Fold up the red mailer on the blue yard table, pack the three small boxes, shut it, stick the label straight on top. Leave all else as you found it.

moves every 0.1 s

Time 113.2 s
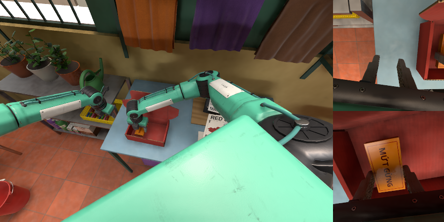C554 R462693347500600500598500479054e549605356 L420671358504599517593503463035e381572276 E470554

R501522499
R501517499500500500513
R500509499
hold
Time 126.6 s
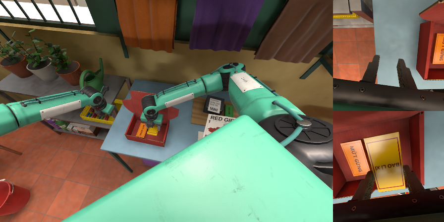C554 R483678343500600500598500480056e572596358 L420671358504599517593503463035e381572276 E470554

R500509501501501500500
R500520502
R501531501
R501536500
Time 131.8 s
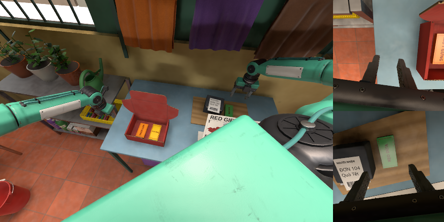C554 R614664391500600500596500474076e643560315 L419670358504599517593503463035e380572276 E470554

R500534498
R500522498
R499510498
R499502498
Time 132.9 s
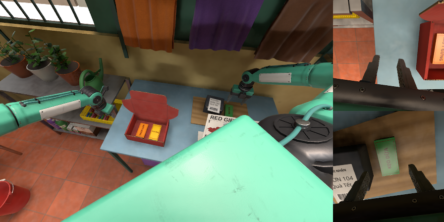C554 R614675391500600500596500474076e640563320 L419670358504599517593503463035e380572276 E470554

hold
hold
R500508499500500500497
R500519500
R501532500
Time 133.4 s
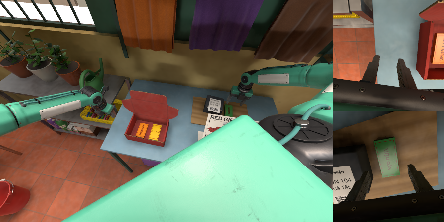C554 R614679391500600500596500474073e638565322 L419670359504599517593503463035e380572276 E470554

R502538500
R501536499
R500530499e485514517
R500523498
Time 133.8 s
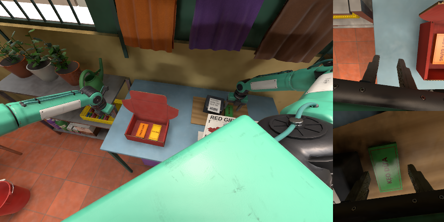C554 R615694391500600499596500474073e633571328 L419670358504599517593503463035e380572276 E470554

R499515500501500500485
R498508499
R497502499
hold
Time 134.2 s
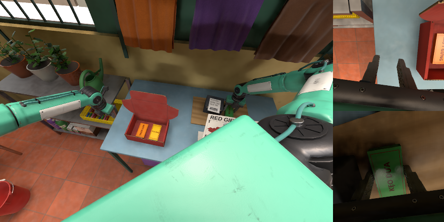C554 R614699391500600500596500474058e631574331 L419670358504599517593503463035e380572276 E470554

R499498499
R499498499500500500489
hold
hold
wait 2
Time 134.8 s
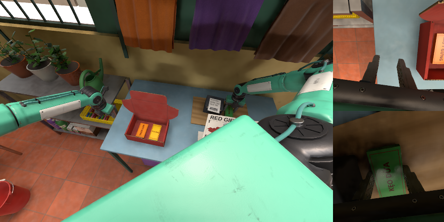C554 R614699391500600500596500474054e630574331 L419670358504599517593503463035e380572276 E470554

R500498498500500500490
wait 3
R499487499
R499473499
R499458499
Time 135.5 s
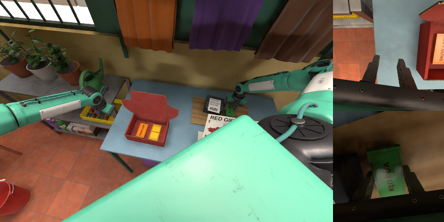C554 R614694391500600500596500474054e633571328 L419671358504599517593503463035e380572276 E470554

R499449498
R499444498
R499444498
R499444499
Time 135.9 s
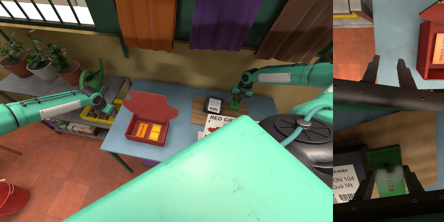C554 R614672391500600500596500474054e640563319 L419670358504599517593503463035e380572276 E470554

R497445499
R490446497
R480450496
R467460495500499500500
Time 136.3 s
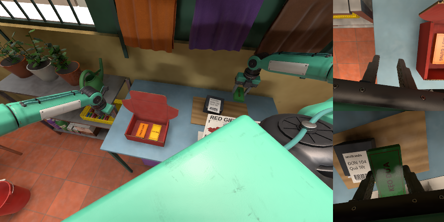C554 R610650391500600500596500474054e645558311 L419670358504599517593503463035e380572276 E470554

R456472493
R448484493500498500500
R446492493
R445497492
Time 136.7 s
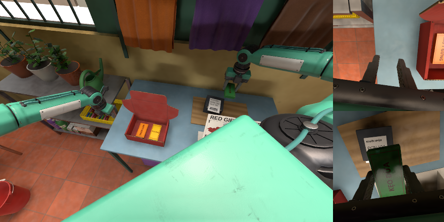C554 R590643388500600500597500476054e643559315 L419670359504599517593503463035e380572276 E470554

R445498491500499501500
R445499491
R446498492500499500500
R445498491500499500500e477509532
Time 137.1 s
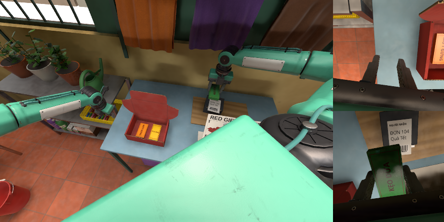C554 R567642385500600500597500477054e636564325 L419670358504599517593503463035e380572276 E470554

R445499490500498500500e474508532
R447498487e474506530
R449499481
R454498473500499500500
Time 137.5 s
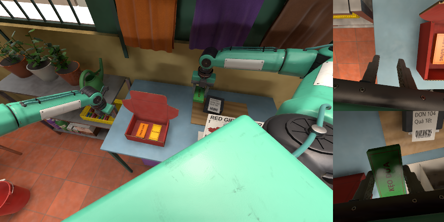C554 R545642379500600500598500478054e626566336 L420671358504599517593503463035e380572276 E470554

R459498463
R468498455
R475499451
R479500448
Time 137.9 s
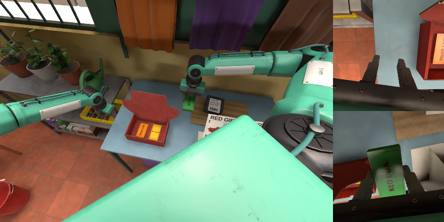C554 R532642362500600500598500479054e621569341 L420670358504599517593503463035e380572276 E470554

R480502448
R475509454e479510516
R469516462e468514522
R463524476
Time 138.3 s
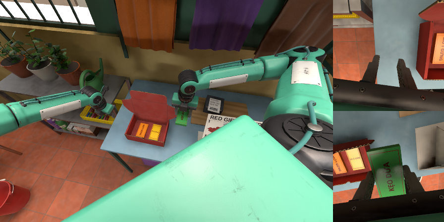C554 R521646344500600500598500479054e612573348 L420670359504599517593503463035e380572276 E470554

R460530489
R459534501
R459534508
R460534510
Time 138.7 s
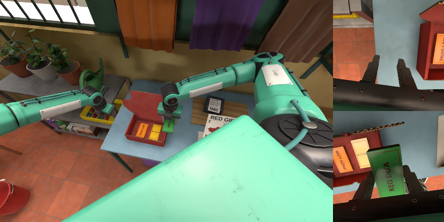C554 R505660343500600499598500479054e594584355 L420670358504599517593503463035e381572276 E470554

R461533510e456521510
R463532510e458518508
R467529510
R474522508
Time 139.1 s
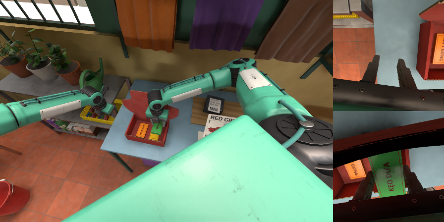C554 R489674347500600499598499479054e578592359 L420670358504599517593503463035e381572276 E470554

R483514505
R491506502
hold
hold
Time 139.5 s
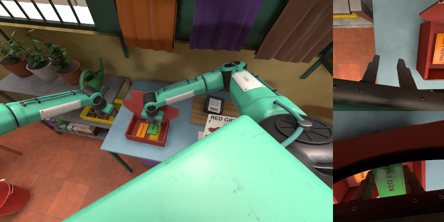C554 R484678348500600500598500479054e573595359 L420670358504599517593503463035e381572276 E470554

hold
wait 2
R501499499
hold
hold
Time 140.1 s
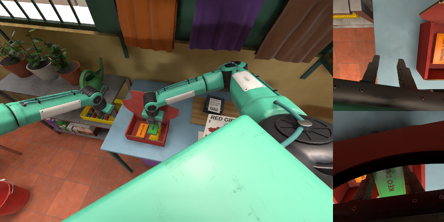C554 R484678348500600500598500479054e573594359 L420670358504599517593503463035e381572276 E470554

hold
R500506495 L502493499
R500515491 L504485500501501500500
R500525492501500500500 L507475501501503501500
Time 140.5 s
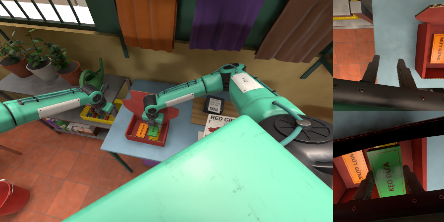C554 R484683347500600500598500479054e572596358 L421666359504598517592503462035e380571276 E470554

R500531497 L509470502501504501500
R500530499e491513496 L511465503501504500500
R501524499e492509497 L511464502501504500500
R500518499 L511462502501504501500
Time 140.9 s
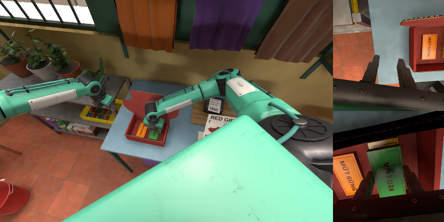C554 R485695346500600500598500479054e570602356 L426652360504598519590505456035e380563276 E470554

R500514498500500500513 L512462502501504501500e505479505
R500508498 L513463503501504501500e505480504
R501501499 L513464504501505501500e507483506
R500489500 L517466506500505500500e510486508
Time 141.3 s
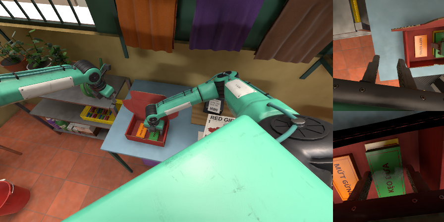C554 R485698346500600500598500479067e569604355 L431638363504598520587507451035e381555277 E470554

R500476499 L521469507500504500500e513488510
R503464497 L526474509500504501500e518489513
R507455494500499500494 L530478511500504501500
R513452493500496500500 L532484513500504501500
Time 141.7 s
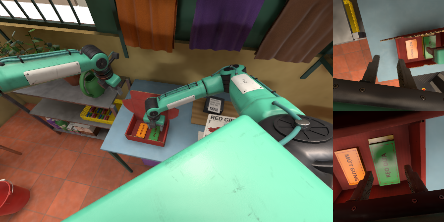C554 R487682345500600500598500480061e573597357 L442627367504598519584507446035e388549282 E470554

R519454492501492501494 L534490513500504501500
R526463491501487502500e530476500 L534495514500503500500
R530471491501484502493e534478497 L534496514500502500500
R532477491501483502500e536480494 L534498513500502501500
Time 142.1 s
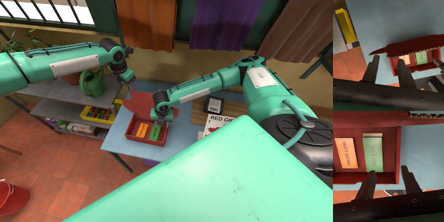C554 R497667342496600502600504499048e586588357 L456625374504598518581507442035e399550290 E470554

R532478491501482502495e535480492 L533499510500503501500
R530477493501482503500 L529501503
R527478495501482502497 L524503497
R521479499502483502500 L520504493e514503507
